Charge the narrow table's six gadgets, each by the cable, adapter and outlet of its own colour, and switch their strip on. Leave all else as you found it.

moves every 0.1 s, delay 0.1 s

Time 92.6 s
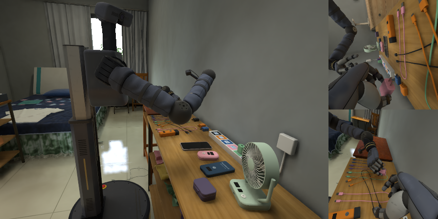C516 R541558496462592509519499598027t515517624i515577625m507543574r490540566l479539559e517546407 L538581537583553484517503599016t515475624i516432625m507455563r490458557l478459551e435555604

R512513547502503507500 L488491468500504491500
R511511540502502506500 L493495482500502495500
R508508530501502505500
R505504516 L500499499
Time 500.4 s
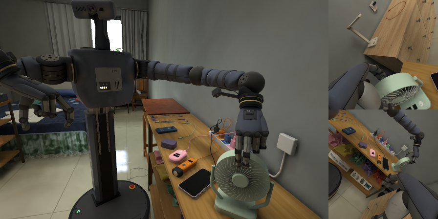C516 R421541356500600500594500533080t515499624i524594625m506594625r490540566l478539559e327514368 L557562354509599495544500590067t514494624i524413626m507413625r490460565l478460559e542514452

L500495500
L500487500
L500479500
L499475500
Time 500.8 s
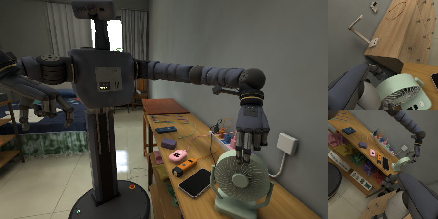C516 R421541356500600500594500533080t515499624i524594625m506594625r490540566l478539559e327514368 L557557354509599495544500590067t514494624i524413626m507413625r490460566l479461559e542511452

L499472500
L500472500
L500478500
L500490500
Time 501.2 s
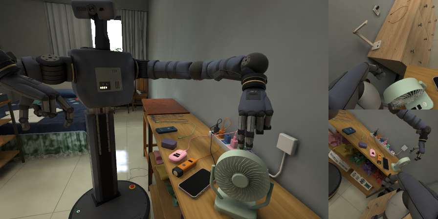C516 R421541356500600500594500533080t515499624i524594625m506594625r490540566l478539559e327514368 L557547354509599495544500590067t514494624i524413626m507412625r490460566l479461559e542507451

hold
hold
L500500500
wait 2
Lt501502500i499497500m499505499
Lt500507501i496491501m498521491
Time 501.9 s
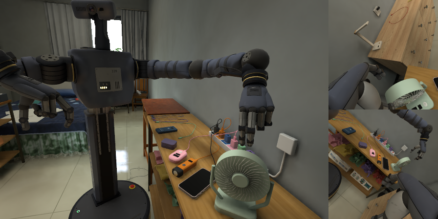C516 R421541356500600500594500533080t515499624i524594625m506594625r490540566l478539559e327514368 L557545354509599495544500590067t515494624i524413626m507413625r490460566l479461559e541506451

Lt500513500i493485499m499540469
Lt500515499i493486498m500537460
Lt500511498m502522460
hold
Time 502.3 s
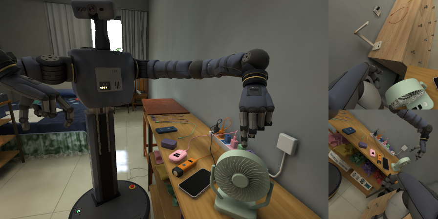C516 R421541356500600500594500533080t515499624i524594625m506594625r490540566l478539559e327514368 L557545354509599495544500590069t515509624i517396625m505454591r490460566l479461559e541506451

hold
Lm500500497
hold
Rt502501500i500501500
Rt522510501i501510498m500506500r500500502
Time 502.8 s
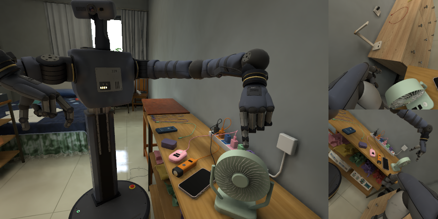C516 R421541356500600500594500533080t515499624i524595625m506594625r490540566l478539559e327514368 L557545354509599495544500590071t515512623i516395624m506456574r490460566l479461559e541506451

Rt548538493i502526491m500524498r499503524l500499509
Rt556565476i502537482m499539492r495536552l495512534
Rt533581458i502535478m498545483r493589540l486552543
Rt500572455i501522483m498535479r494596512l480577522
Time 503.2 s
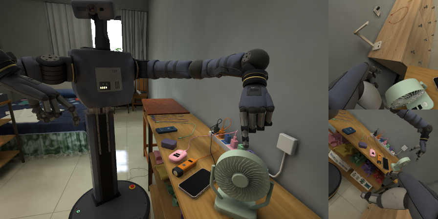C516 R421541356500600500594500533059t576557605i526631610m505632619r486572618l475550593e327514368 L557545354509599495544500590071t515512623i516395624m506456574r490460566l479461559e541506451

Rt483545471m499520485r497568484l482569496
Rt487519487i500504496m500506495l493534486
Rt494500502i495488511m499487510r499507494l501510492
Rt493486510i490457526m499442521r501472515l503493505
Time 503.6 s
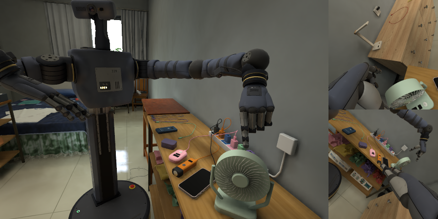C516 R421541356500600500594500533030t562601575i526641600m504651605r483639603l458616592e327514368 L557545354509599495544500590071t515512623i516395624m506456574r490460566l479461559e541506451

Rt485471513i492424526m500404495r504422509l509454512
Rt474460507i495426514m502411461r507404472l515425489
Rt469457495i500447499m503449454r506431452l515434466
Rt477469495i500477496r503475456l513467458
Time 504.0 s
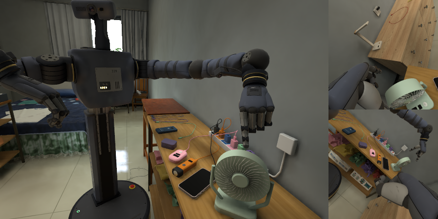C516 R421541356500600500594500533000t536562587i517556627m506546586r489543586l472544586e327514368 L557545354509599495544500590071t515512623i516395624m506456574r490460566l479461559e541506451

Rt487483496m500497492l506494475
Rt493495497m501500494r500500493
Rt497499497i500499500l500500497
Rt499499498
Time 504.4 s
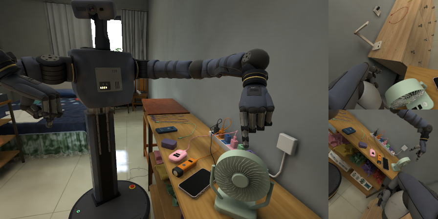C516 R421541356500600500594500533000t524545583i517549625m506544576r490540567l477538561e327514368 L557545354509599495544500590071t515512623i516395624m506456574r490460566l479461559e541506451

Rt499499498
Rt498500498
hold
hold
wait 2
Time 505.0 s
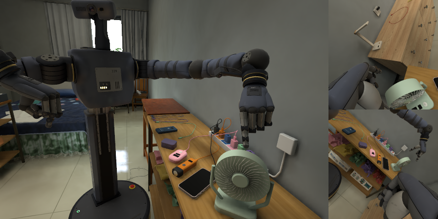C516 R421541356500600500594500533000t521544580i517548624m507544574r490540566l477539560e327514368 L557545354509599495544500590071t515512623i516395624m506456574r490460566l479461559e541506451

hold
hold
hold
hold
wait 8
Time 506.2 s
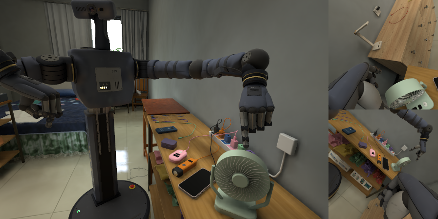C516 R421541356500600500594500533000t521544580i517548624m507544574r490540566l477539560e327514368 L557545354509599495544500590071t515512623i516395624m506456574r490460566l479461559e541506451

hold
hold
hold
hold
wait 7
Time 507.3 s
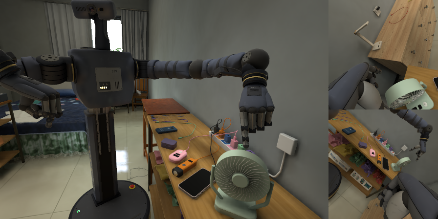C516 R421541356500600500594500533000t521544580i517548624m507544574r490540566l477539560e327514368 L557545354509599495544500590071t515512623i516395624m506456574r490460566l479461559e541506451

hold
hold
hold
hold
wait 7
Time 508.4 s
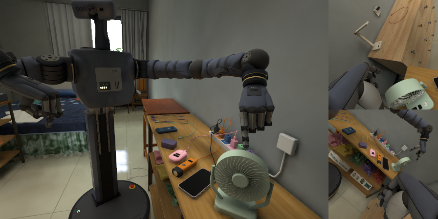C516 R421541356500600500594500533000t521544580i517548624m507544574r490540566l477539560e327514368 L557545354509599495544500590071t515512623i516395624m506456574r490460566l479461559e541506451

hold
hold
hold
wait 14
Le500507497
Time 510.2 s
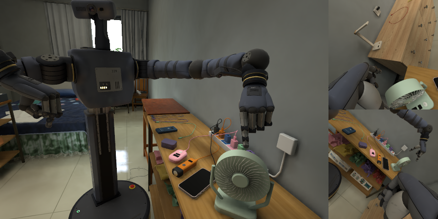C516 R421541356500600500594500533000t521544580i517548624m507544574r490540566l477539560e327514368 L557545354509599495544500590071t515512623i516395624m506456574r490460566l479461559e541506451

Re500504500 Le499514497
Le497515495
Le496515495
L500499500500500499500e496516494
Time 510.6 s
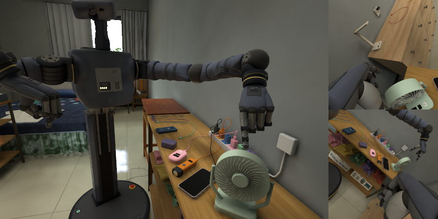C516 R421541356500600500594500533000t521544580i517548624m507544574r490540566l477539560e327515368 L557545354509599495544500590071t515512623i516395624m506456574r490460566l479461559e540512449

Le495517494
L500499500e494514493
Le493513492
Le492513492
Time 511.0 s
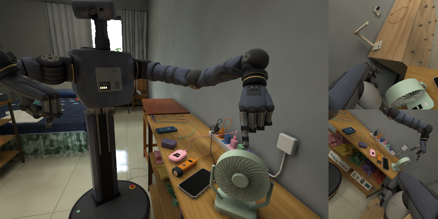C516 R421541356500600500594500533000t521544580i517548624m507544574r490540566l477539560e327515368 L557545354510599495544500590071t515512623i516395624m506456574r490460566l479461559e539517447

Le492511491
Le492510491
hold
hold
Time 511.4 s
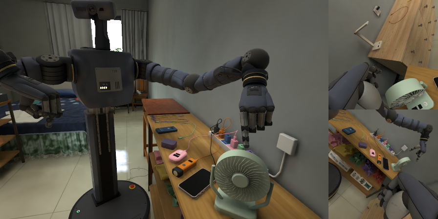C516 R421541356500600500594500533000t521544580i517548624m507544574r490540566l477539560e327515368 L557545354510599495544500590071t515512623i516395624m506456574r490460566l479461559e535522444

hold
hold
L500501503t500498501
L497507515500497501500t500486502i499509502e506523516
L495514531499493502500t500484500i499511502
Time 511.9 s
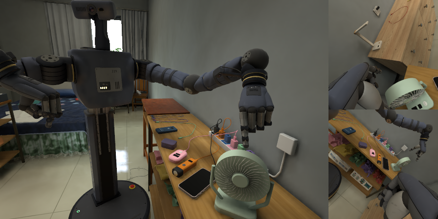C516 R421541356500600500594500533000t521544580i517548624m507544574r490540566l477539560e327515368 L557546356510599496543500591068t515509624i515396624m506456574r490460566l479461559e536526446

L493519543499491502500i500512501
L492521549499490503500t500492494i500511495
L491522550499490503500t501490488i500510491
L491522549499489503500t501489484i501512482
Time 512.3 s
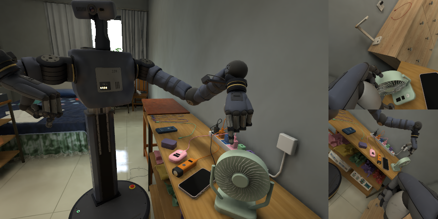C516 R422541356500600500594500533000t521544580i517548624m507544574r490540566l477539560e327515368 L554554373508600495531503595045t515494621i515412624m506456574r490460566l479461559e541541462

L490522549500489503500t501490487i501510486
L491522550500490503500t501488493i501510491
L491522550500490504500t501490498i501510498
L491522550500489504500t501488499i501512500
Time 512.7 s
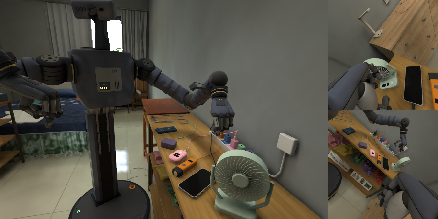C516 R421541356500600500594500533000t521544580i517548624m507544574r490540566l477539560e327515368 L549564397504600494513505599021t516478607i516427608m506456574r490460566l479461559e541555492

L491522549500489503500t501493500i501511500
L491522549500490503500t501495500i501505500
L491522549500490503500i501503500
L492522549500489503500t500503499i501503499
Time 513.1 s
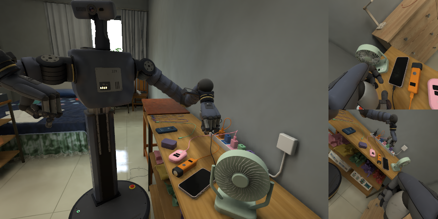C516 R421541356500600500594500533000t521544580i517548624m507544574r490540566l477539560e327515368 L545574418501600494497506600009t518470607i518436608m506457574r490460566l479461559e537557518

L492523549500489503500t500494496i502513494m500500498r500499498l500500498e477493559
L491523549500490503500t500498500i500501500m499500500r500499500l500501500e471495556
L490523549501490503500t501491497i501507497m500500499r500500499l500500499e464499551
L490523549501490503500t500501502i499493503m500500501r500500501l500500501e455504546
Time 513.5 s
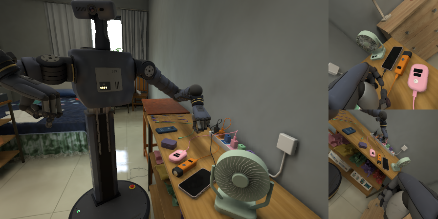C516 R421541356500600500594500533000t521544580i517548624m507544574r490540566l477539560e327515368 L542582436499600493483507598002t518467605i519443606m506457573r490459565l479461559e528555537

L491523550501490503500
L492524550501489503500r500500501
L491524550501489503500
L491523550501489503500
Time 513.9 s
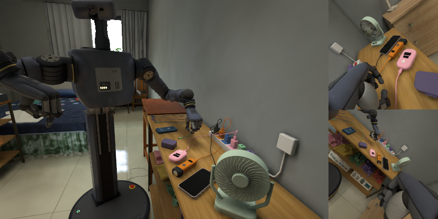C516 R421541356500600500594500533000t521544580i517548624m507544574r490540566l477539560e327515368 L537592460495600492465506594006t518468606i518438608m506457574r490460566l479461559e500557558

L491523549501490502500
L492523546501490502500e441498513
L495523533501493502500e453507501
L497521518501496501500e472508496
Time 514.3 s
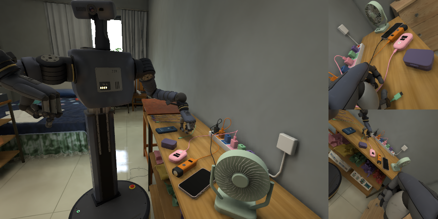C516 R421541356500600500594500533000t521544580i517548624m507544574r490540566l477539560e327515368 L533602479493599492453504588006t518468607i518438608m506457574r490460566l479461559e475556564

L499513507e489504498
Le498501500
hold
hold
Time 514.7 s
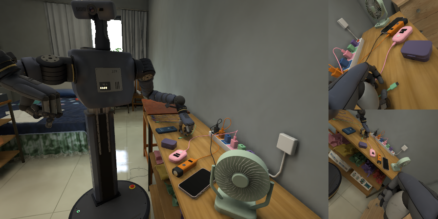C516 R421541356500600500594500533000t521544580i517548624m507544574r490540566l477539560e327515368 L533605481493599493452503587006t518468607i518438608m506457574r490460566l479461559e472557564

hold
hold
L500501499
hold
hold
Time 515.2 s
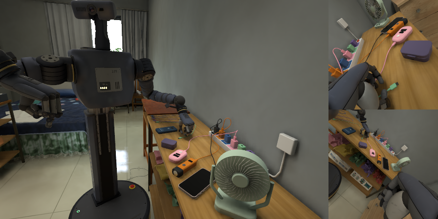C516 R421541356500600500594500533000t521544580i517548624m507544574r490540566l477539560e327515368 L533606480493599493452503588006t518468607i518438608m506457574r490460566l479461559e473558564

hold
L499493500500497501500
L497489500500494501500
L497497500500494500500
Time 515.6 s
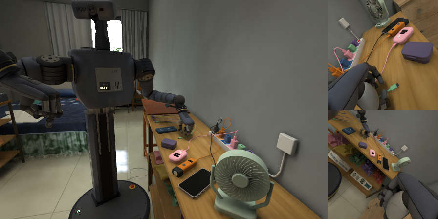C516 R421541356500600500594500533000t521544580i517548624m507544574r490540566l477539560e327515368 L533604480493599492449503586006t518468607i518438608m506457574r490460566l479461559e472558564

L498508500500497500500
L500508500
hold
L500500500
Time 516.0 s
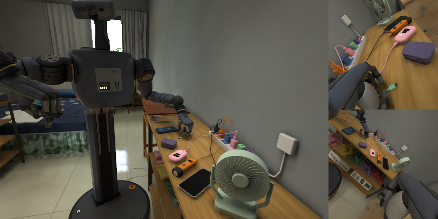C516 R421541356500600500594500533000t521544580i517548624m507544574r490540566l477539560e327515368 L532605480493599492446503584006t518468607i518438608m506457574r490460566l479461559e470559563

hold
hold
hold
L500507500
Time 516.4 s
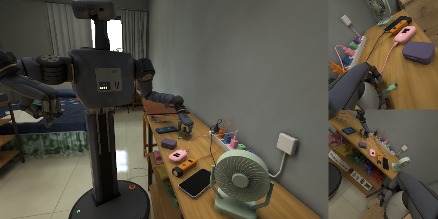C516 R421541356500600500594500533000t521544580i517548624m507544574r490540566l477539560e327515368 L532605480493599492446503584006t518468607i518438608m506457574r490460566l479461559e470559563

L499513500500499500500
L499512500
L500509500
L500506500
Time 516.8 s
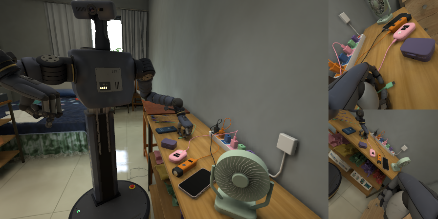C516 R421541356500600500594500533000t521544580i517548624m507544574r490540566l477539560e327515368 L532610480493599492445503583006t518468607i518438608m506457574r490460566l479461559e468560562

L500504500
hold
hold
hold
Lt500495500i500505500
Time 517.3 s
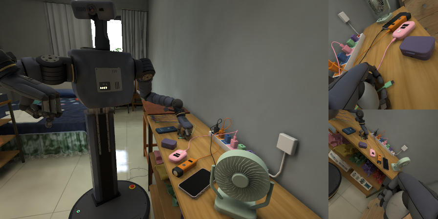C516 R421541356500600500594500533000t521544580i517548624m507544574r490540566l477539560e327515368 L532611480493599492445503583006t518468606i518438608m506457574r490460566l479461559e468560562

hold
hold
Li501505500
Li501505500
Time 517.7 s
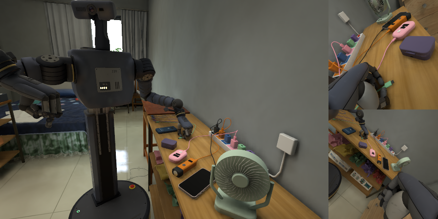C516 R421541356500600500594500533000t521544580i517548624m507544574r490540566l477539560e327515368 L532611480493599492445503583000t518464606i518442608m506457574r490460566l479461559e468560562

Lt500503500
Lt500504501i500505500
Lt500498499i500503498m500500499r500500499
Lt500496499i500503498m500500498r500500497l500500498
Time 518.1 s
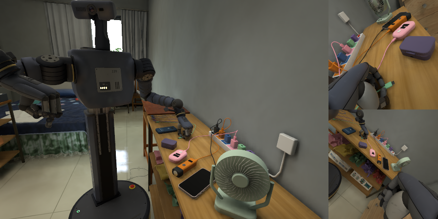C516 R421541356500600500594500533000t521544580i517548624m507544574r490540566l477539560e327515368 L532611480493599492445503583000t518465606i519447608m506457574r490460566l479461559e468560562

Lm500500497
Lr500500497l500500498
Lt500496499i500503499m500500498l501500498
Li501504498m500500498r500499498
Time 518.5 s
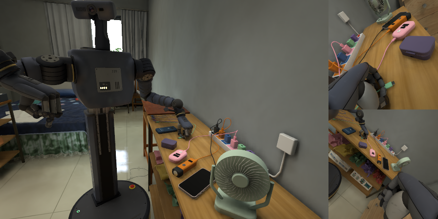C516 R421541356500600500594500533000t521544580i517548624m507544574r490540566l477539560e327515368 L532611480493599492445503583000t517463606i519448607m506457571r490460562l479461557e468560562

Lt501495498m500500498l500499498
Lt501494497i501505497m500500498r500499498
Lt501493497i501506497m500500498
L501499499l500500499
L501496499t501492496i501507496m500500498r500500499
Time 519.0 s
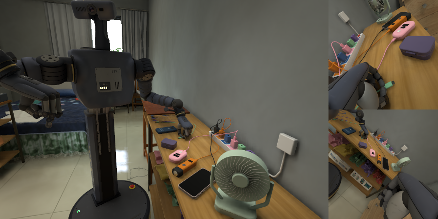C516 R421541356500600500594500533000t521544580i517548624m507544574r490540566l477539560e327515368 L532611480493599492445503583000t518463606i519448607m506456569r490459561l478460555e468560562

L500491500
L500486501t501490495i502509495r499500498l501499499
L500482500
L500480500t501489494i502510494m500499499r500499498l500499499
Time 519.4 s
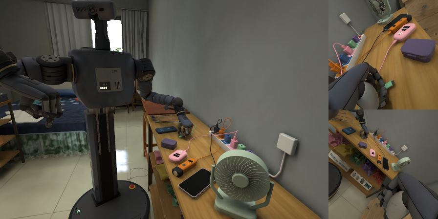C516 R421541356500600500594500533000t521544580i517548624m507544574r490540566l477539560e327515368 L532607480493599492445503583000t518462606i519448608m506456567r490459559l479459554e469559563

L500483500
Lt501488493i502511492m500499498r500499499l500500499
hold
L500500500t501486493i502512492m500500498r500500499l500500499
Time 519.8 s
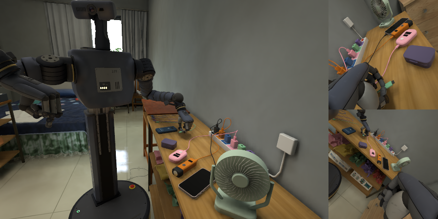C516 R421541356500600500594500533000t521544580i517548624m507544574r490540566l477539560e327515368 L532601480493599492445503583000t518462606i520448608m506455566r490458558l478459553e470558564

Lt502486492i502513491l500500499
hold
Li503514491m500500499r500499499l500499499
R509505500499502500500 L507494494500497500500
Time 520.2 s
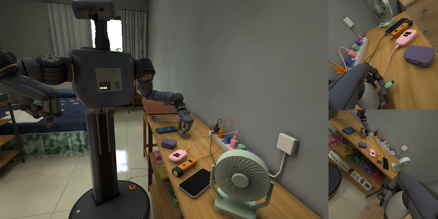C516 R421541356500600500594500533000t521544580i517548624m507544574r490540566l477539560e327515368 L532601480493599492445503583000t518462606i519448608m507455564r490458557l478459552e470558564

R523513499497505499500 L517484486500493501500
R536520498495508498500 L526477477501490501500
R543524497494510498500 L531474471501488501500
R546526497494511497500 L532476466500487502500
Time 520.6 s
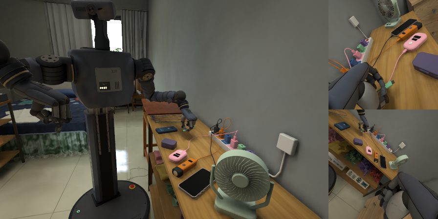C516 R432547356502600495597500525000t521544580i517548624m507544574r490540566l477539560e336521362 L540594473493599492436502577000t518462606i519448608m507455563r490457556l478458551e485564557

R546527497494511497500 L531480463500487502500e554515466
R546527497494511496500 L530485459499487501500
R546526497493511496500 L529490456499487501500
R546526497493511496500 L528494453498487501500
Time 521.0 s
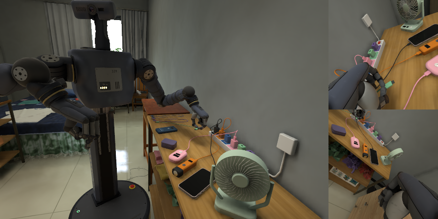C516 R450557354504599487599497511000t521544580i517548624m507544574r490540566l477539560e347528357 L552587459492599490424500565000t518462606i519448608m507455563r490457556l478458551e502569546

R546526497494511496500 L527496452498487500500
R546527497494511495500 L525499451498489500500
R546527497494511495500 L522501451498492501500
R545527497494511495500 L519503450498494501500
